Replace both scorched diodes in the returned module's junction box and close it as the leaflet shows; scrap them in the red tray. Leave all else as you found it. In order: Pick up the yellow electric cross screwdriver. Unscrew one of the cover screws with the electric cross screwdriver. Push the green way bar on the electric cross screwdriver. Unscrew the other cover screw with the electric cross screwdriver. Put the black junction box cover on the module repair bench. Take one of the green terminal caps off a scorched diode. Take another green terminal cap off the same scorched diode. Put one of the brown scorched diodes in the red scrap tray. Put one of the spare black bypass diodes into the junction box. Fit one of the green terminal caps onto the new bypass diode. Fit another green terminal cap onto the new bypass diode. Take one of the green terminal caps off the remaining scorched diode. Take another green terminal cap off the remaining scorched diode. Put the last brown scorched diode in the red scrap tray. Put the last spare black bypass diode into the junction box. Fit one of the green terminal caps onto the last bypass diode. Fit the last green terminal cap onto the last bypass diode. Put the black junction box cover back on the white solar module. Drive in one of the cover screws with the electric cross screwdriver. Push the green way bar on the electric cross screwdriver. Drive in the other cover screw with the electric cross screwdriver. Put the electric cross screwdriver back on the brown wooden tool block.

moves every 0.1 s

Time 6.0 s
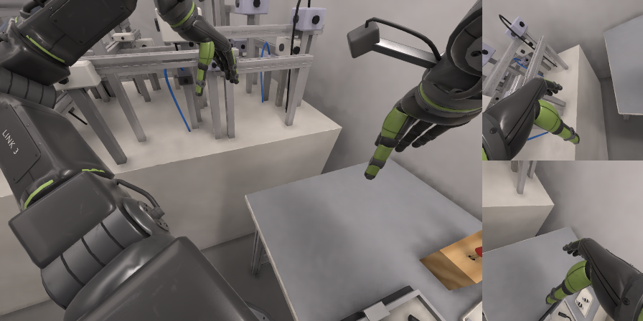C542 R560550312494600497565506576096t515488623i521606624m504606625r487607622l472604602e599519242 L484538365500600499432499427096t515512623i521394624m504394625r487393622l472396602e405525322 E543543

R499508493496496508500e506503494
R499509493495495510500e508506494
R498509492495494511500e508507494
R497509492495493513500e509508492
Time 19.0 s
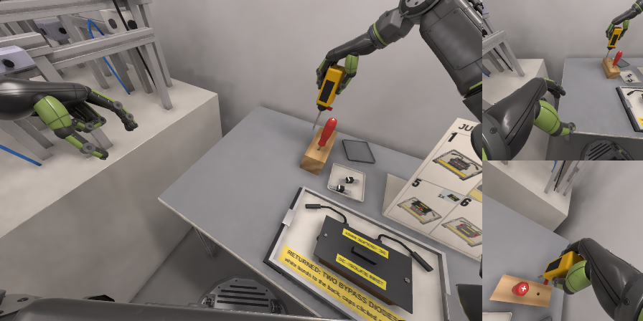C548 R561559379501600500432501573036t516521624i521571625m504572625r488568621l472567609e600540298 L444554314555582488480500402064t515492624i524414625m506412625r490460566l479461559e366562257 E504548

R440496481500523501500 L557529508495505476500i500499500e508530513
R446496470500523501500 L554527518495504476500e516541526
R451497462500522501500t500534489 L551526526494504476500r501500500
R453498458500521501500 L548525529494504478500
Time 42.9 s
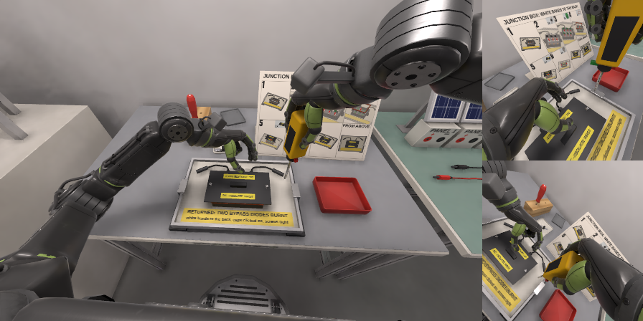C548 R532560327500600500472500596036t517521624i522571626m504572625r488567621l472567609e612527282 L502594333541588475449500414040t515481624i524426626m506426625r490460566l479461560e407591301 E504548

R559479507e530514464 L493509481512473525500t500492500i500506500m500505500
R559478507e524512466 L493509483509474525500t500497500i500504500m500504500
R559477507 L494507486507477524500i500501500m500501500e539474529
R558478507 L495505490505483519500t501495499i499504499m500505499r500500499l500500499e531469525
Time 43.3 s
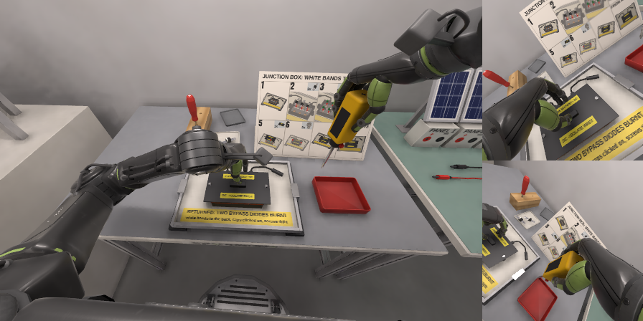C548 R558551331500600500472500596036t517521624i522571626m504572625r488567621l472567609e622533267 L497599327512599500484502401027t515475624i524433626m506433626r490460566l479461560e418584311 E504548

R558478506 L496502494503489513500t500498500i500501500m500501500r499500500e519472518
R557477506 Lt501494499i500504499m500503499r500500499e511485508
R556477506 L498500498500498502500t500501500i500499500m500499500r500500501
R552479506 Ll501500500
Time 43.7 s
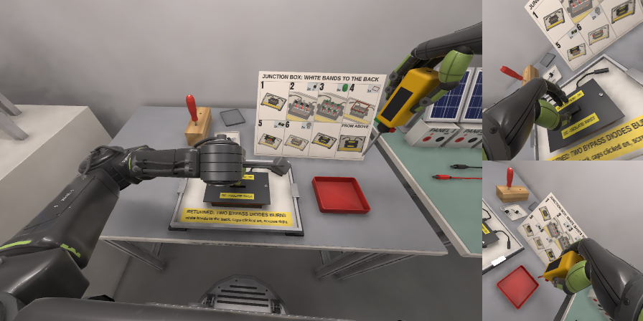C548 R583543334499600500472500596036t517521624i522571626m504572625r488567621l472567609e626536259 L495600326501600504494504400020t516470624i524436625m506435625r490460565l478461559e423577315 E504548

R546482505500501499500
R533486503
R519490501
R506494500
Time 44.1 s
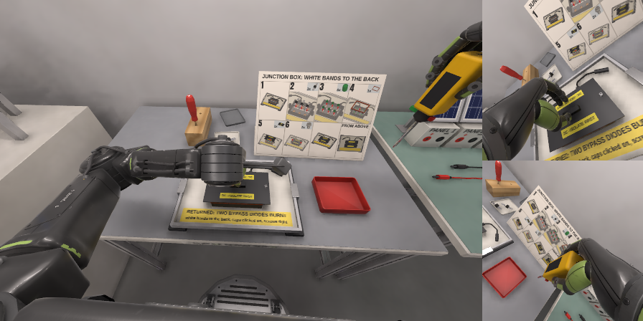C548 R599538335499600499472500596036t517521624i522571626m504572625r488567621l472567609e626536258 L495600326500600504494504400024t515473624i523434625m506434625r490460566l479461559e423577315 E504548

hold
R498498499
hold
hold
hold
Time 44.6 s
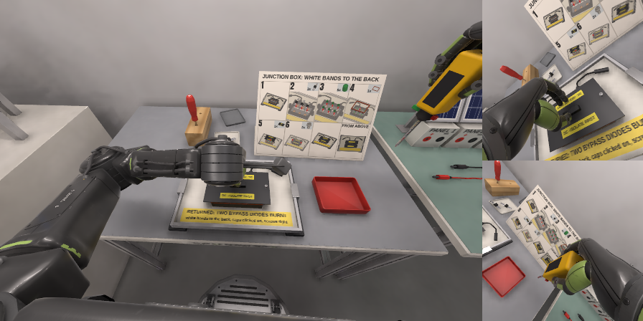C548 R599537335500600500472500596036t517521624i522571626m504572625r488567621l472567609e626536258 L496600326500600504494504400024t515473624i523434625m506434625r490460566l479461559e423577315 E504548

R498497499
R497497499 L498499499
hold
hold
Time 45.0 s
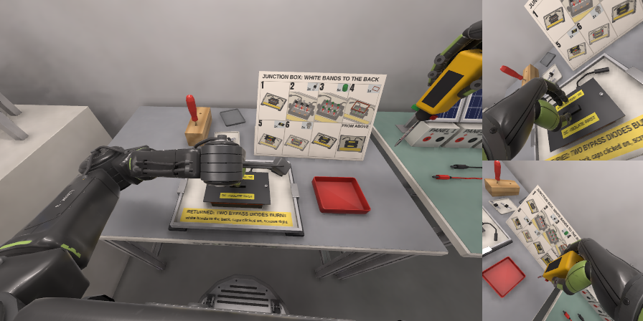C548 R599537336500600500472500596036t517521624i522571626m504572625r488567621l472567609e626536258 L495600326500600504494504400024t515473624i523434625m506434625r490460566l479461559e423577315 E504548

hold
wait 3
L498506500e494494501
L497512500e492492500
L497513500e493493500
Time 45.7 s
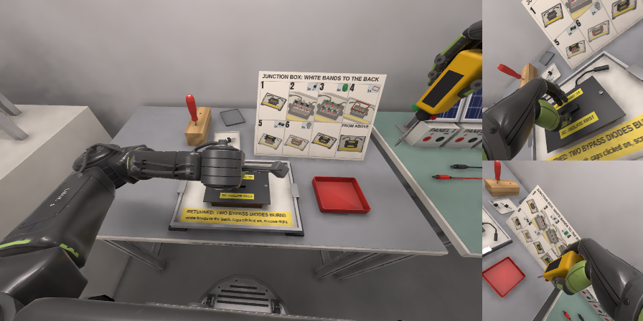C548 R599537336500600500472500596036t517521624i522571626m504572625r488567621l472567609e626536258 L495604326500600503494503400024t515473624i523434625m506434625r490460566l479461559e421575315 E504548

L498511499e495496500
L498509499e497496500
L499507499e499497500
L499504499e500498500
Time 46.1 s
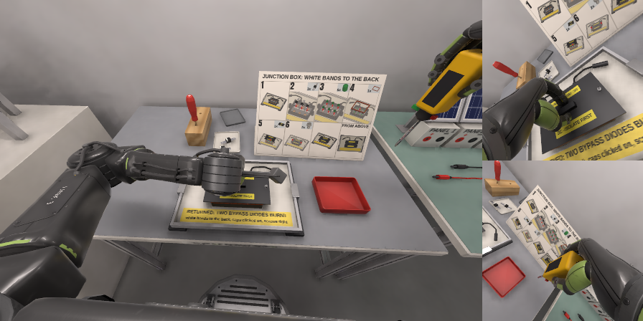C548 R599537336500600500472500596036t517521624i522571626m504572625r488567621l472567609e626536258 L495608326500600503494503400024t515473624i523434625m506434625r490460566l479461559e419574315 E504548

hold
hold
Lt500496500i500504500m500504500
hold
Lm500504500
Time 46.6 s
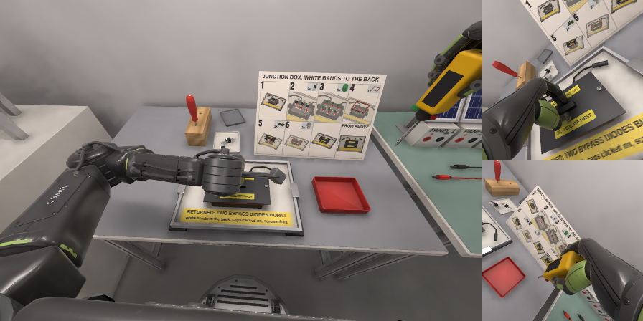C548 R599537336500600500472500596036t517521624i522571626m504572625r488567621l472567609e626536258 L495608326500600503494503400018t515470624i523436625m506437625r490460566l479461559e419574315 E504548

Lt500497500i500504500m500504500
Li500504500m500504500
Lt500497500i500504500m500505500
Lt500497500i500504500m501500500
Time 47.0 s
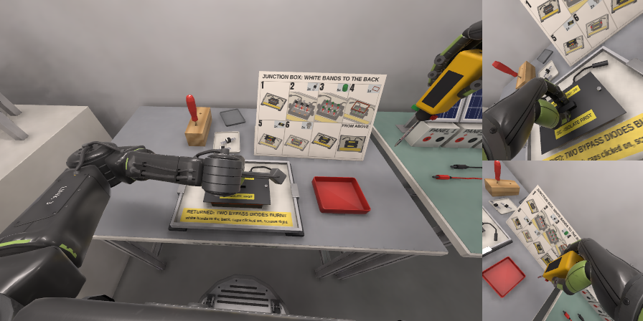C548 R599537336500600500472500596036t517521624i522571626m504572625r488567621l472567609e626536258 L495608326500600503494504400012t515467624i524441625m506441626r490460566l479461559e419574315 E504548

Lt500498499i500501499m500502499
Lt501490497i499504498m500505497r500500498l500499498
Lt501482494i498508497m499509496r500500497l500500497
Lt502481493i498509497m499510495
Lt502481493i499509497r500500497l501500498
Li499510497m500510496r500500497l501499498
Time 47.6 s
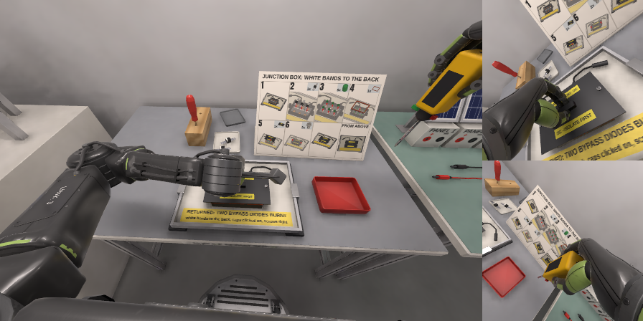C548 R599537336500600500472500596036t517521624i522571626m504572625r488567621l472567609e626536258 L495608326500600503494503400009t515465624i523441625m506441625r490460563l479461556e419574315 E504548

Lr500500497l501499498
Lr500500497l500500498
L499498499
L499495499r500500497l500500498e501493502
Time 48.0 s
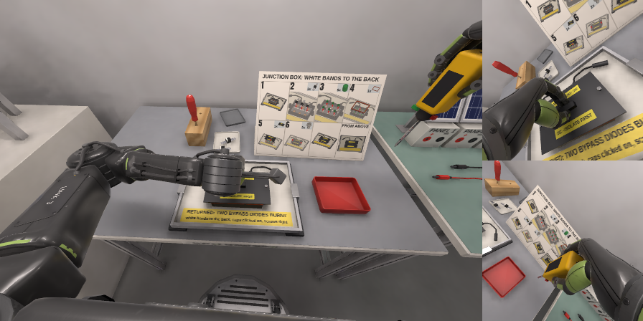C548 R599537336500600500472500596036t517521624i522571626m504572625r488567621l472567609e626536258 L495608326500600503494503400009t516466624i524442625m507442625r491460560l479460554e419574315 E504548

L499490499e500487504
L497484499500501500500
L493480500500503500500r499499499l500499499
L479480502500510500500
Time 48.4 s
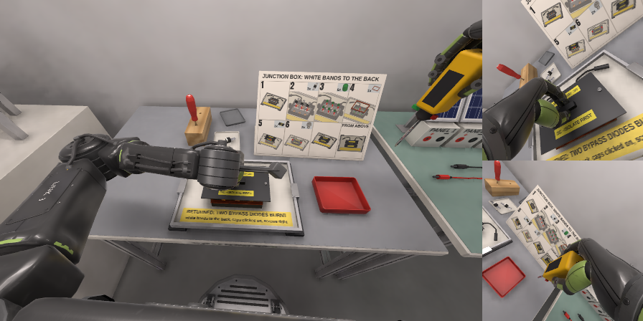C548 R599537336500600500472500596036t517521624i522571626m504572625r488567621l472567609e626536258 L494602326500600503492504400009t516465624i524442625m507442625r490460558l479460552e417568316 E504548

L462483503500518500500
L444487505500525500500r500499499l500499499e422503453
L434489506500530500500e417512432
L429494506500531500500e424499420
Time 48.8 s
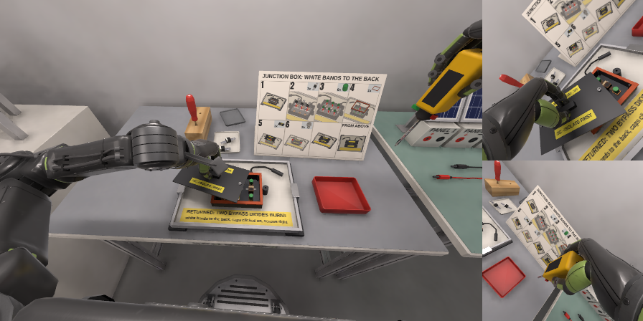C548 R599537335500600500472500596036t517521624i522571626m504572625r488567621l472567609e626535258 L477597328501600503464503407009t516465624i524442625m507442625r490459557l478459551e387568297 E504548

L430497507500530500500r500498499
L434499507501528500500
L437500507501526500500
L441508506500525500500
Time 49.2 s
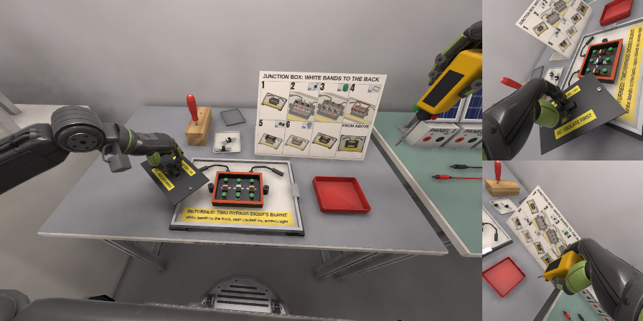C548 R599537336500600500472500596036t517521624i522571626m504572625r488567621l472567609e627536259 L445596332502600502425503433009t516465624i524442625m507442625r490457556l478458551e368560268 E504548

L443516506500526500500
L447523505500525500500
L454527504500523500500
L467528502501518501500
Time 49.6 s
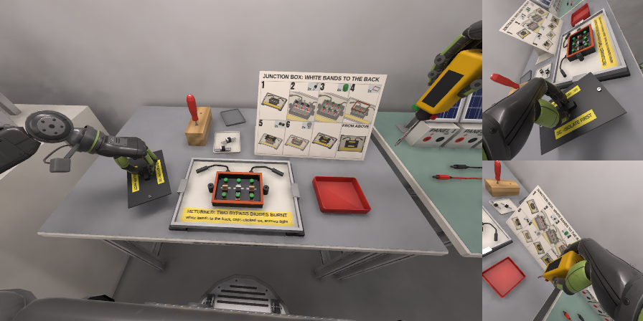C548 R599537336500600500472500596036t517521624i522571626m504572625r488567621l472567609e627536259 L423605335504600501407504463009t516465624i524442625m507442625r490457556l478458551e366558261 E504548

L483527500501510501500
L495524499
L500519499
L500514499
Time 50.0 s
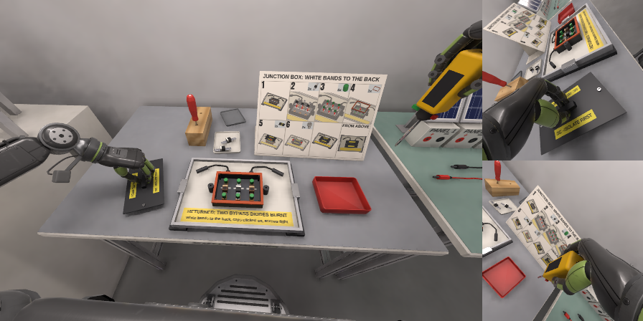C548 R599537336500600500472500596036t517521624i522571626m504572625r488567621l472567609e627536258 L419616335504600501404504472009t516465624i524442625m507442625r490457556l478458551e366560262 E504548

L500509499
L500505499
hold
hold
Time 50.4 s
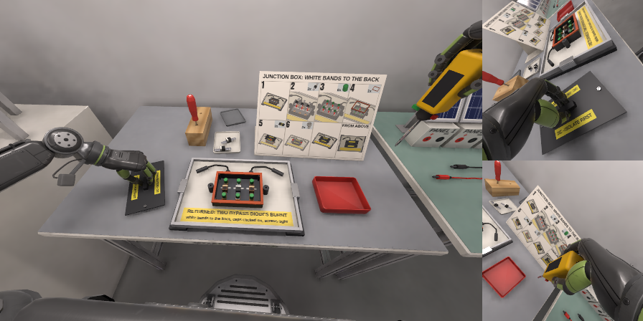C548 R599537336500600500472500596036t517521624i522571626m504572625r488567621l472567609e627536259 L418618335503600502404504472009t516466624i524442625m507442625r490457556l478458551e366561262 E504548

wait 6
Lt501490497i499504498m499505498
Lt500499500i500501500m500501500
Lt500502500i500498500m500498500
Lt500504500i500496500m500496500
Lt500504500i500495500m500495500
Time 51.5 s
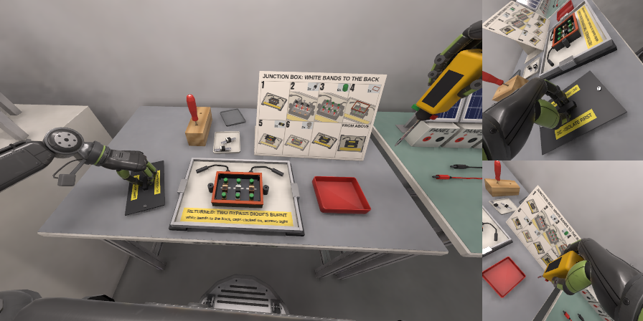C548 R599537336500600500472500596036t517521624i522571626m504572625r488567621l472567609e627536259 L418619335503600501404503472014t516468624i523439625m506439625r490457556l478458551e366561262 E504548

Lt500504500
L500501498t500504500
Lt500505501
Lt500505501
hold
L499496498t500505501
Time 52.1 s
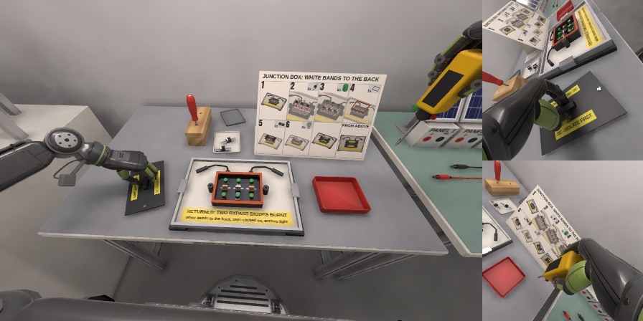C548 R599537336500600500472500596036t517521624i522571626m504572625r488567621l472567609e627536259 L419619335503600501404503472019t516470623i524436625m506436625r490457556l478458551e366561262 E504548

L499488498t500505501
L505480499500501500500t500501501i500499500m500499500r500501502l500501501
L515476499500503500500t500498500r500502504l500501504
L528473499500505500500m500499500r500501503l500501503
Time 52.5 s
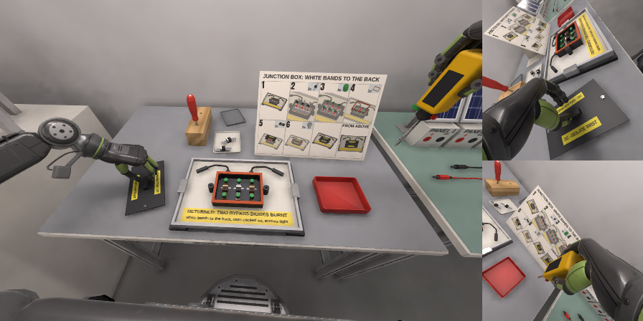C548 R599537336500600500472500596036t517521624i522571626m504572625r488567621l472567609e627536259 L423611335503600501403503474022t516473624i524435625m506435625r490459559l478459553e367560263 E504548

L540469499500506499500m500499500r500501506l501501505
L549472498500507500500r500501505l500500503e510506528
L555481498500508500500r500500504l500500503
L559490498500508500500r500500502l500500502
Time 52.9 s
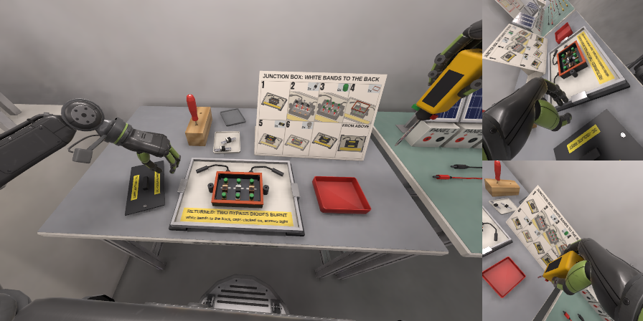C548 R599537336500600500472501596036t517521624i522571626m504572625r488567621l472567609e627536259 L444601335503600501401503485022t516472624i524435625m506435625r490459564l478460557e371564274 E504548

L561496498500508499500r500500502
L561500498500508499500
L561504497500508499500l500500501
L557507497500508500500
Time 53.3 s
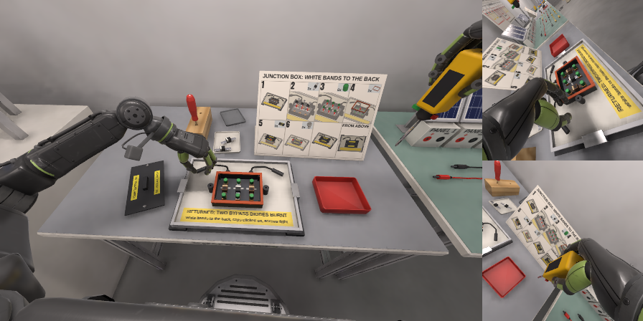C548 R599537336500600500472501596036t517521624i522571626m504572625r488567621l472567609e626536258 L471602334503600500400503498022t516472624i524435625m506435625r490459566l478460559e383570292 E504548

L550509498500508500500e533509531
L537511498501506499500l501501501
Rt503534489m500489497 L521510498501504499500
L508508498
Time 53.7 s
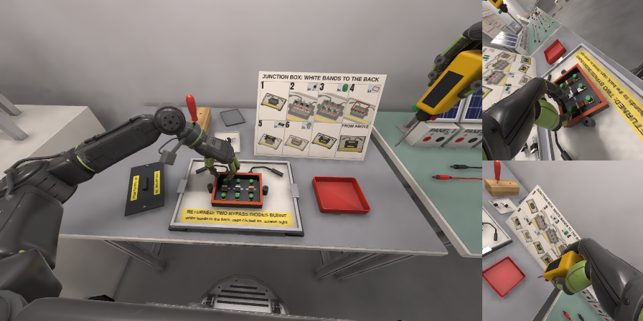C548 R599537335500600499472500596036t517521624i522571626m504572625r488567621l472567609e626536258 L484607333503600500400503506022t516472624i524435625m506435625r490459566l479461560e394574302 E504548

L502503499
hold
hold
hold
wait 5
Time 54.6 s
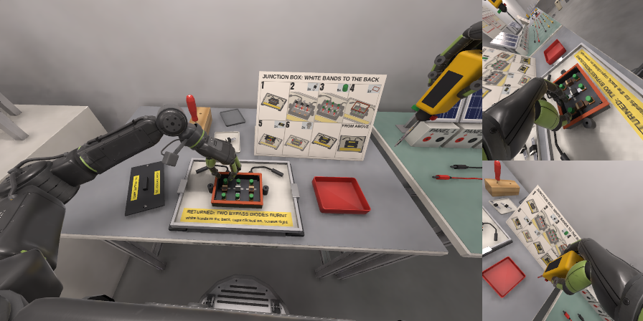C548 R599537336500600500472500596036t518521624i522572626m504572625r488567621l472567609e626536258 L485607333503600500400503506022t516472624i524435625m506435625r490459566l479461560e395575302 E504548

L499506499t500498500i500501500m500501500
Rt501534489m500489496r500496499 L499514498t500492498i499504499m500504498r500500499l500500499
L499514498t500498500i500501500m500502500r500501500l500500499
L499509499t500491498i500505499m500505499r500500498l500500498
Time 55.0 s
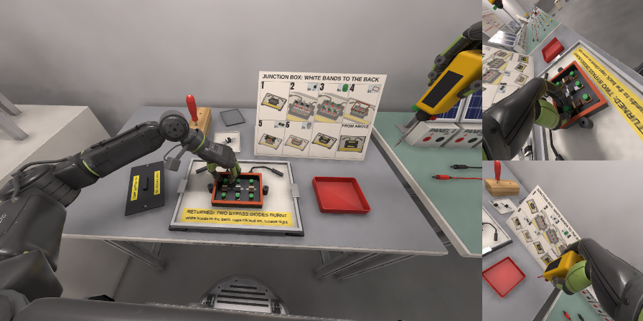C548 R599537336500600500472500596036t518521624i522571626m504571625r487567621l472567609e626536258 L485612333503600500400503506015t516467623i523438625m506437624r490460565l479461559e395577301 E504548

Lt500501500i501500500m500500501r500500501l500500501
L499501499t500493498i499504499m500504498r500499499l500500499
Lt501487496i499506498m499506497r500500497l500500498
Lt501484495i499508498m499507497r500500497l501500497
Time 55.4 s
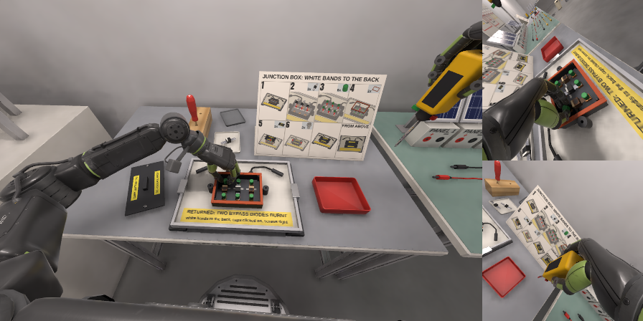C548 R599537336500600500472500596036t518521624i522571626m504571625r487567621l472567609e627536258 L485613333503600500400503506007t516464623i523441624m506442623r490459564l479461558e395578301 E504548

Lt501489497i499505499m500504499r500500497l501499497
Lt501489497i499505499r500500497
Rt500534489 L500499499t501489496m500504499l500499498
Lt501488496i499506498r500500497l500500498
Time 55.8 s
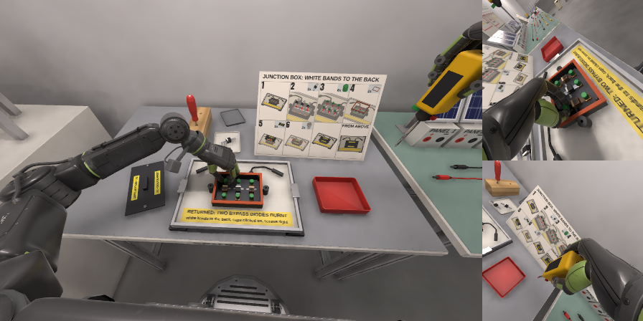C548 R599537336500600500472500596036t517521624i522571626m504571625r487567621l472567609e627536258 L485613333503600500400503506005t516463623i523442624m506443623r491460560l479460555e395578301 E504548

Lt501487496l500500498
Li499506498m500504499r499499497l500499498
Ll500499498
Lt500490497i500505499m500503499
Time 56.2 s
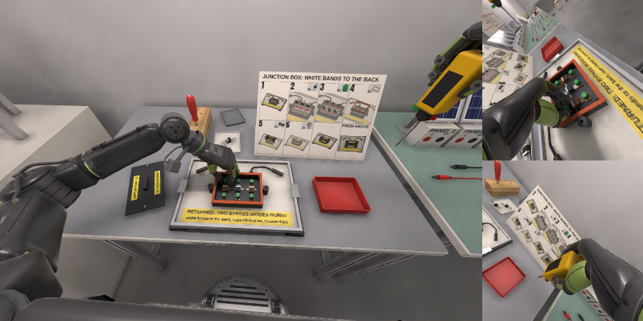C548 R599537336500600500472500596036t517521624i522571626m504571625r487567621l472567609e627536258 L485613333503600500400503506005t516462623i523442624m506443624r490459557l478459552e395578301 E504548

Lt500497499i500502500m500501500r500500501l500501501
Lt500501500i500499500m500499500r501501501
hold
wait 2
Lt499502501i500503501m500502502r499500508l501501507
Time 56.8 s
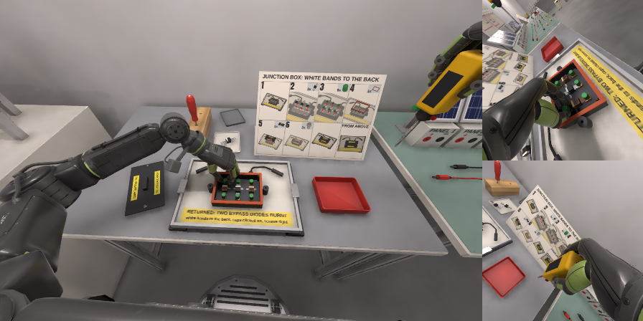C548 R599537336500600500472500596036t517521624i522571626m504571625r487567621l472567609e626536258 L485613333503600500400503506008t516465624i523441625m506442624r491460558l478460553e395578301 E504548

hold
Li500504500m500498501
L499499499t500496499i500501499m500501499
Lt501489497i499504498m500504498r500500498l500499498
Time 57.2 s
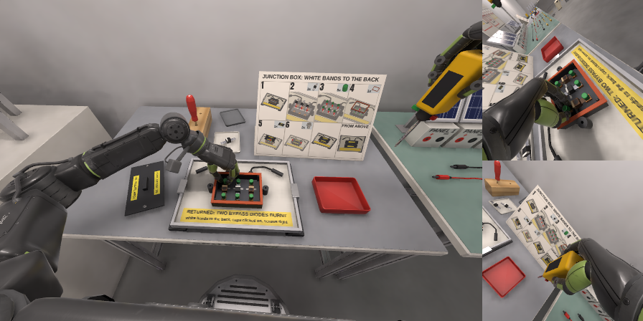C548 R599537336500600500472500596036t517521624i522571626m504571625r487567621l472567609e626536258 L485613333503600500400503506008t515466625i524444625m506442625r490460566l479461560e395578301 E504548

Lt501487496i499504498m500505498r500500497l501500497
Lt501493498i499503499m500502499
Rt499534489m501489496 Lt501493498i499504499m500503499r500500497l501500497
Lt501491497i499505498m500504498r500500497
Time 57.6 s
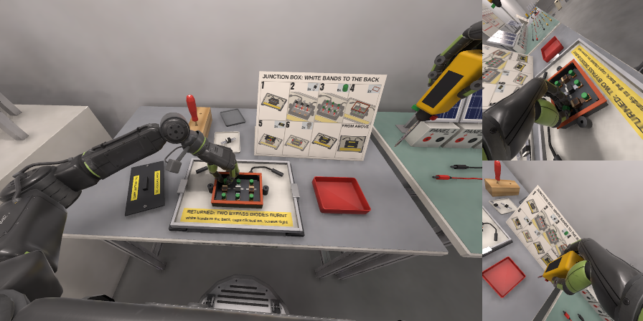C548 R599537336500600500472500596036t517521624i522571626m504571625r487567621l472567609e627536258 L485613333503600500400503506006t515464624i523443625m506444625r490460563l479461557e395578301 E504548

Lt501490497l500500498
Lt501488497i499506498m499506498r500499497l500500498
Lt501488496i499506498l500500498
L499496499r500499497l500499498
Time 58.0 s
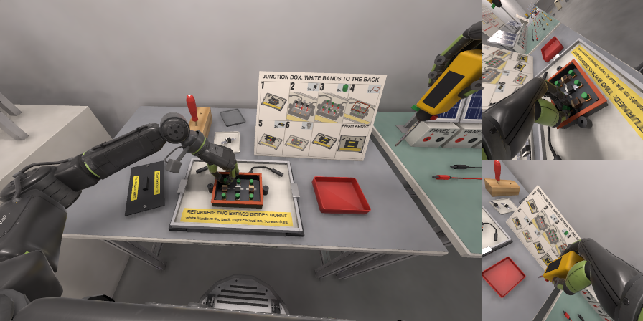C548 R599537336500600500472500596036t515520624i522571626m504572625r487567621l472567609e627536258 L485613333503600500400503506005t515464624i523444625m506445625r490459559l479461554e395578301 E504548

L499492499t501487496m500505497l500499498
L499485499i499507498m500506497r500499498
L497482499t501486495i499508497l500499499
Rt502534489 L487485500m500506497r500499499l500499499
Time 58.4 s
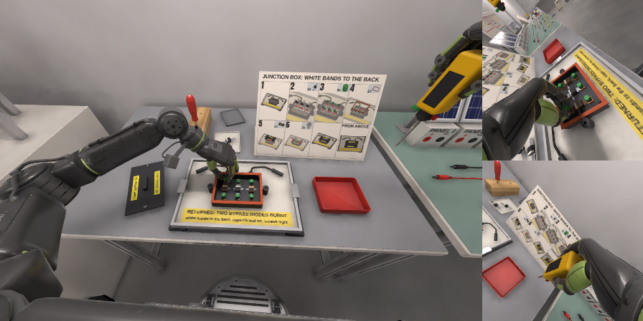C548 R599537336500600500472500596036t515520624i522571626m504572625r487567621l472567609e626536258 L485608333503600500400503506004t515463624i524444625m506445625r490458557l478459552e395576301 E504548

L475491502500500499500t500490497i498506498m500504498r499499499
L461496503i498505498m500505498l500499499
L453499504500500498500r500499499
L460503503
